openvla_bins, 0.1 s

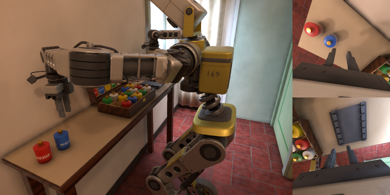R 53 -197 1228, 3 92 39, 44 -36 82, 34. L -308 53 700, 3 92 39, 10 -39 92, 34. Base. Camera 436, -3 -92 -39

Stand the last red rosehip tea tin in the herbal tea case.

128 128 128 128 128 128 78 121 137 113 127 121 126 78 128 128 128
